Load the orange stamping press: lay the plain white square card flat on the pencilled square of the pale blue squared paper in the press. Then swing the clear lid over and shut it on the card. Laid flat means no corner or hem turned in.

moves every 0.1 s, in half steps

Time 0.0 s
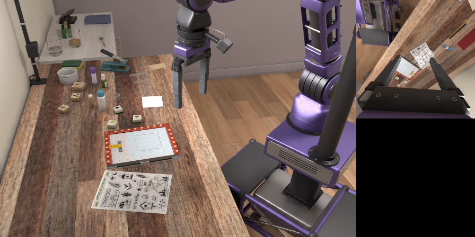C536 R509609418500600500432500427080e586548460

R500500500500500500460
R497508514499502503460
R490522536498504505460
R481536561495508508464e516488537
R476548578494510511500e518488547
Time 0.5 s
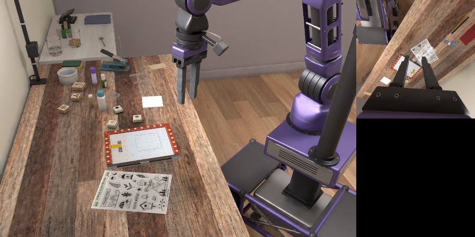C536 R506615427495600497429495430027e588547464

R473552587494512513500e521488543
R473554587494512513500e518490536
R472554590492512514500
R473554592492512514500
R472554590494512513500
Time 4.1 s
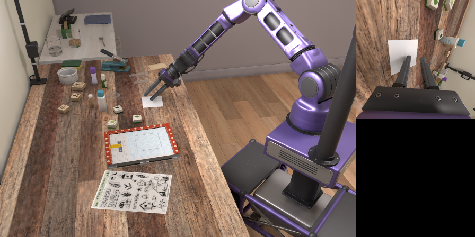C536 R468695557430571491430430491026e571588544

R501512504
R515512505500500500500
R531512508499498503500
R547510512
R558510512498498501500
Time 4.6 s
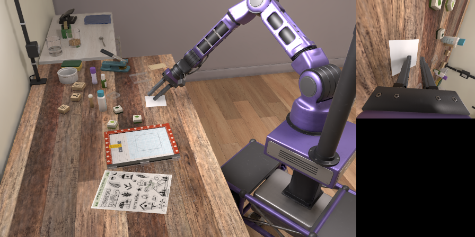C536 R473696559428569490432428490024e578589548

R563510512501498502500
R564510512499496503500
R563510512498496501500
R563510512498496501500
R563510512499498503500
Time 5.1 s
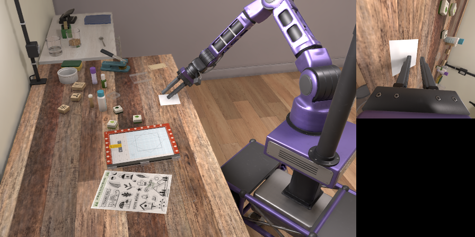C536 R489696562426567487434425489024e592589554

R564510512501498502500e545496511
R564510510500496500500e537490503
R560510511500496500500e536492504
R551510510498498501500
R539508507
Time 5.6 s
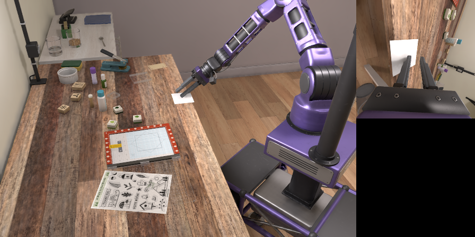C536 R503695564424564485438423487024e604587556

R526498505498498501500
R519488504500498504500
R527484505497500514500
R546486508496500523500
R559492514494500528500
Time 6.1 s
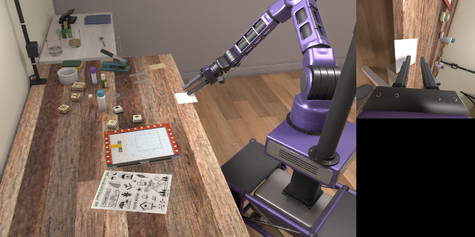C536 R511693566419556484445417489026e615589558

R563500512494500530500
R551514510494500530500
R537528507494500528500
R521534505494500524500
R511532502496500519500
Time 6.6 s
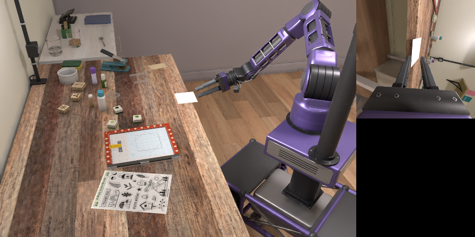C536 R523697568407532481468405494026e633607564

R504520500498500511500
hold
hold
hold
R485500499
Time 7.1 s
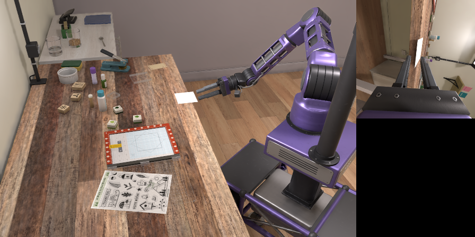C536 R524700568406527481473404494026e635613565

R472500500
R470500499
R476500499
R485500499
hold
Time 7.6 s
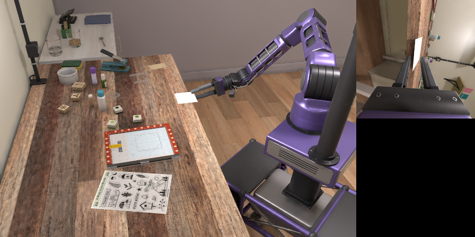C536 R518700568406528481473404494026e631615566

hold
R500500500500500500474
hold
hold
hold
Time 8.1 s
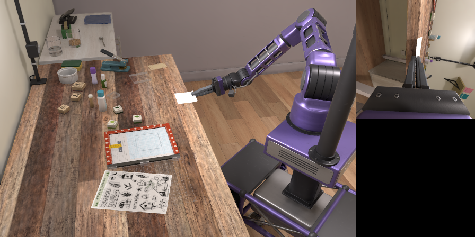C536 R517700568406527481473404494002e631615566

hold
hold
R496478489499500498500
R489452476500500496500
R480434458502498493500
R470432445502498493500
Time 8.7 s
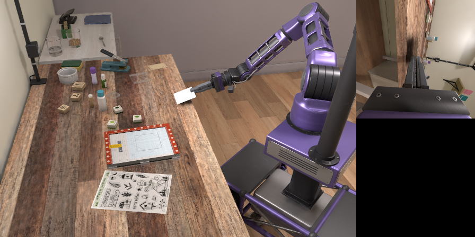C536 R515691563407530481470405494002e632606564

R461450427503498490500
R455472416504500488500e494488496
R454486413504500488500e489508504
R457492409501498487500e448474498
R455496406501496487500e397428482
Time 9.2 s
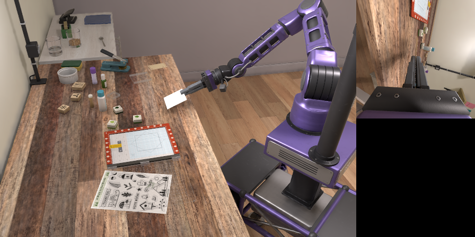C536 R504683542411541481460409491002e626600562

R453496405503498486500e370406462
R454494406503500486500e368410446
R454494406502500484500e374420435
R452496407502500484500e384432427
R452494407503500486500e395442420
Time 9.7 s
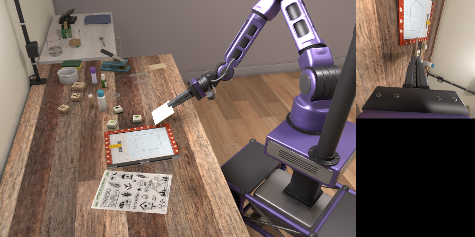C536 R491682516417553481449415488002e593578548

R456498408503500486500e399444404
R457500409503500486500e401446388
R458506418504498488500e413460390
R463512424502498489500e425476400
R470514439501500491500e443486419
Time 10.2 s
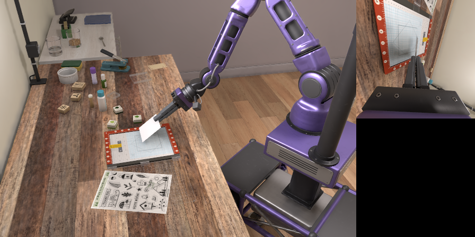C536 R481682496423561482440421485002e569567521

R479512457e461492438
R489506476501500497500e477496462
R495504487e489496476
hold
hold
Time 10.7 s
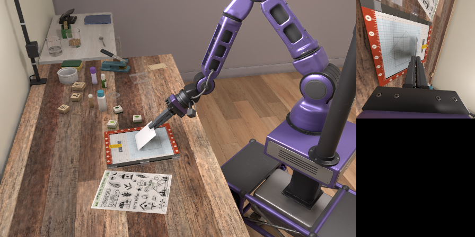C536 R476684487425564482438423485002e563566511

hold
hold
R497506503
R495510504e488504490
R495510504502500499500
R498506501502502499511
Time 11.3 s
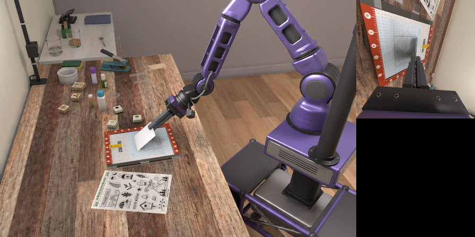C536 R476686488425564482438423485002e561567510

R503504501e494500490
R504508500500500500500e493500488
R511518502e487506488
R517532504e481514496
R519536504
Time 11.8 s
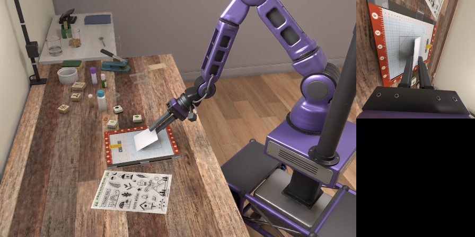C536 R478690488425564483438423485013e558568507

R517534504
R517522504
R517508504
R519498505
R521496505
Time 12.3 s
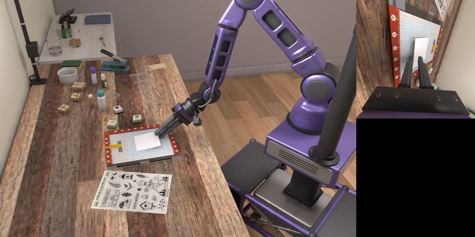C536 R483695490425564483438423485013e556570509

R514498503
hold
hold
hold
R504480488499506496500
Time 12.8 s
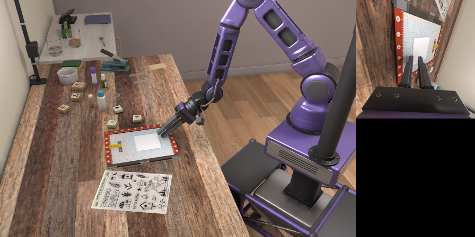C536 R484694490426565483437424485013e557570509

R510464477498512490519
R515470466498514490500e520458428
R514486465498514490500e506468404
R515494460498514490500e502474382
R515492462498514490500e507478373
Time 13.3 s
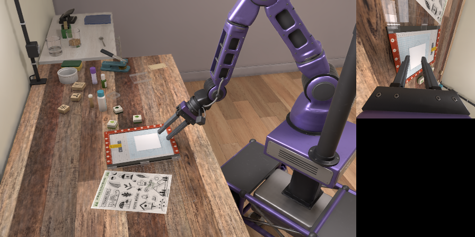C536 R488688481430571491429429495032e561561488

R517496459498514490500e513486371
R518498457498514490500e517494376
R517502455500514489500e521500383
R517502455501514491500e528504393
R517504450498516490500e534508399
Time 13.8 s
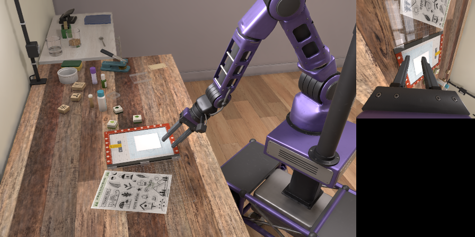C536 R493688469436577498423436506032e566559457

R526504439497520486500e547510399
R529504425498524484500e555508404
R534504416497528482500e558506422
R538506408497528480500e553504441
R541506405497530480500
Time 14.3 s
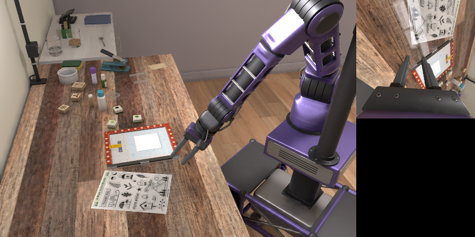C536 R501689448450586509418450527032e580561435

R539506406497530480500
R541506405496530478500e501498504
R541506405496530478500e485500512
R538508408495530481500e473506513
R535514412495526482500e464514507
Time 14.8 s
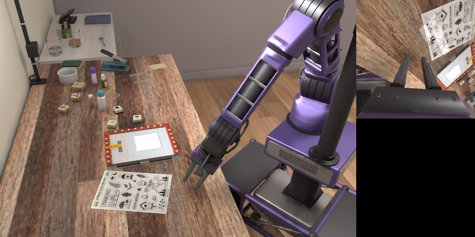C536 R512691423471594517421466551032e580561434

R524526439497518486500e461522500
R512538470499510492500e464524495
R503536490e473520495
R499524498e483512500
R498512501498500501500e489506504
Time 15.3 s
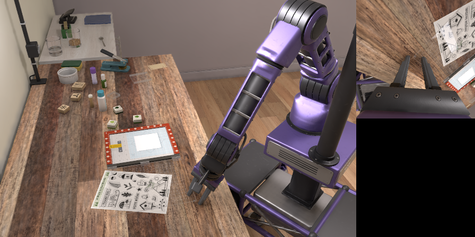C536 R514698416477596518423471557031e572566434

R498512501e491504504
hold
hold
R495508498
R492506497501500502496
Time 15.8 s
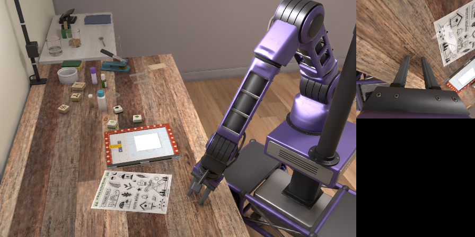C536 R514698416477596517423471557031e571566435

Re493504498
hold
R497504499500500500496
hold
R498504501501500502496
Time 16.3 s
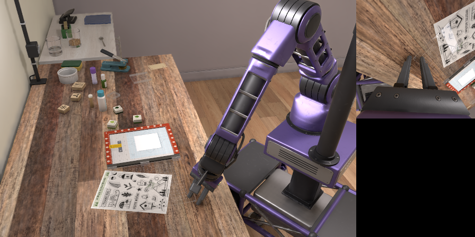C536 R513698416477596517423471557019e569566436

hold
R499502503500500500496
R499502503500500500500
R499502503500500500496
hold
R499502503500500500496
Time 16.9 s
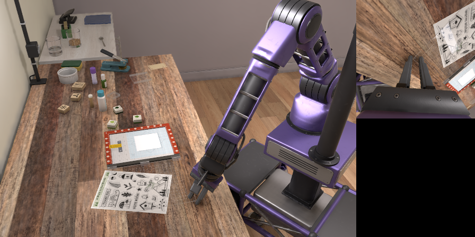C536 R513698416476596517423471557017e570566435

hold
hold
hold
R499502503500500500505
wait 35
Re488502513
Re476502526
Re470502533
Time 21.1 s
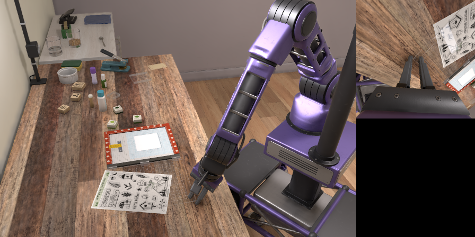C536 R513698416476596518423470557016e568566438

Re467504536
Re467506538
Re466508541
R498502501e469508536
R498502501501500502500e480506520
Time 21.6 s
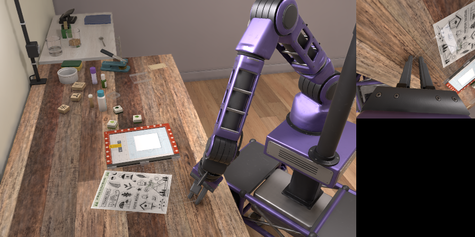C536 R513698416476595518423470557016e560568447

R500502500501500504500e492504507
R501502502503500503500
R499500503503500503505
R499500503504500505500
R499500503504500505500
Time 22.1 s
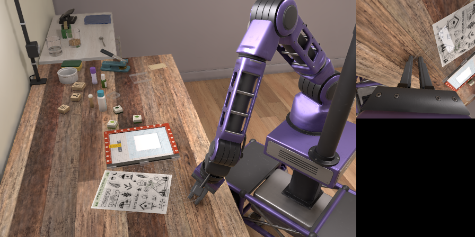C536 R513698416472594521425465556014e560568447

R499500503504500505505
R497500503504500505500
R497500503505500507500
R497500503505500507505
R497500503507500508500
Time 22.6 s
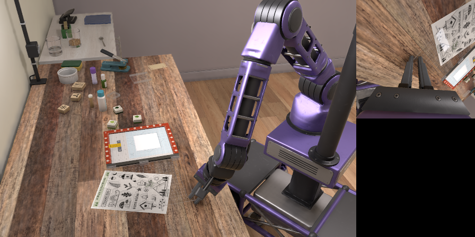C536 R513698416467591524427459555011e562568443

R497500503507500508500
R498500501505498509500
R496498501506498510500
R497498503509500512500
R500498500511500513500
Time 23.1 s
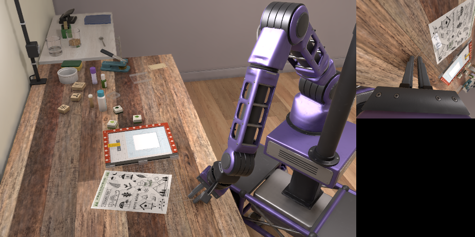C536 R512698416459586530431449551009e564569438

R500498500512500515500
R498498501513500517500
R496496501513500518500
R497496503514500520500
R497496503517500523500
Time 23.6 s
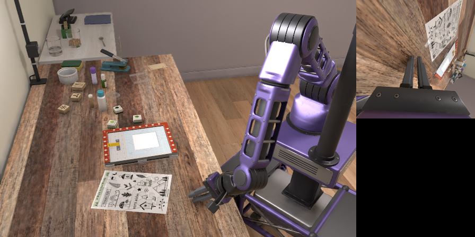C536 R512697417445573540441432543008e568573429

R497494503521500526500
R496494501521500528500
R497490503518500531500
R497484503512502532500
R499478503508502533500e531524458
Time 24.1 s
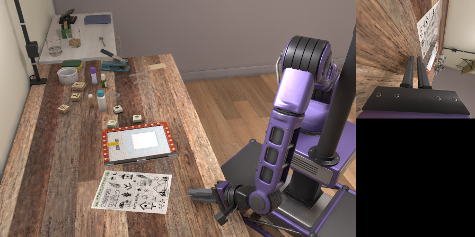C536 R511694418429549551463413532008e573582416

R497468503507502534500e528520466
R500462504504502533500e517516478
R497462510501504525500e508504493
R497468510498504518500
R498482505
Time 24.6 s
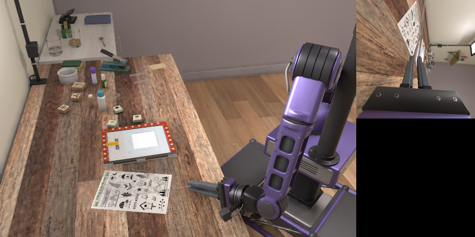C536 R511686419421531553484406531008e578584411

R499494503
R500498500501500502497
hold
hold
hold
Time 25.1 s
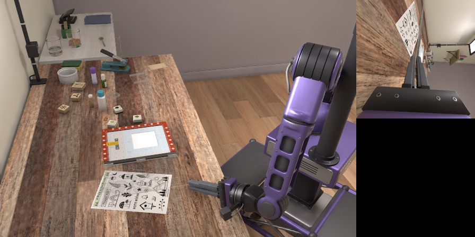C536 R510685419421530554486406531003e578584411

R500502500500500500497
Re483500511
Re470500518
R498498501499502498505e467498521
R498486505493502498500e480480527
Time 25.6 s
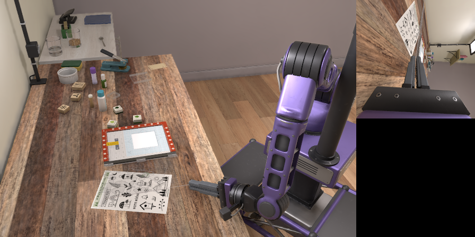C536 R510685419421530554485406532003e573584414

R497470510484502498500
R496454519473502495500
R494444524466502494500
R491438533463502493500
R490440536463502493500
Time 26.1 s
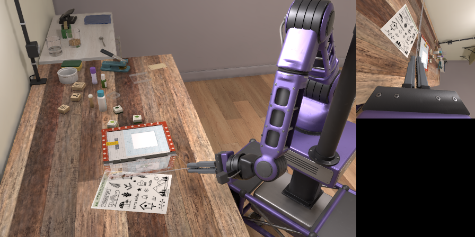C536 R509671425424548544482420557003e576565431

R490444540462502491500
R489448543463502493500
R491464533474500495500e523460581
Re491488550
Re473504530
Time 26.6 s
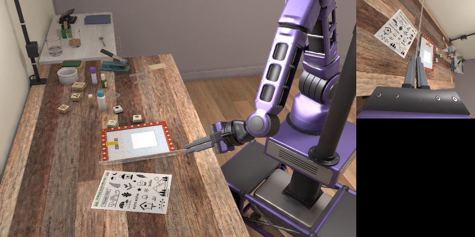C536 R507662432427560532478435573003e582552453

Re469506525
Re468508527
Re466508528
Re465510531
R498500501498502501500e465512531
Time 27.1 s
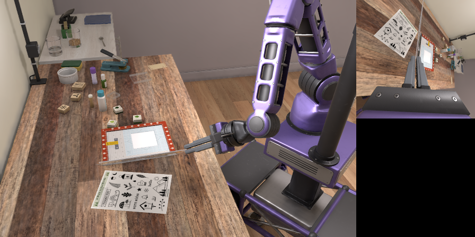C536 R507662432427560532478435573003e573554460

Re463514533
R498500501500500500500e460518535
Re457522538
Re455526539
Re453530539
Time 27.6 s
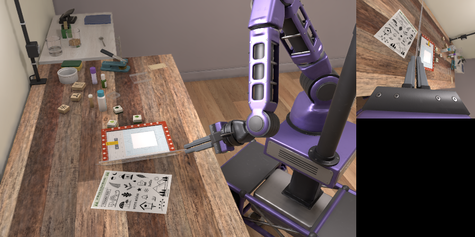C536 R507662432427560532479435573003e563559470

Re451534540
R499498503498500501510e453538544
R493484522487500499505e492508569
R489468543472502494500e548466597
R487458556463502493500e591444604
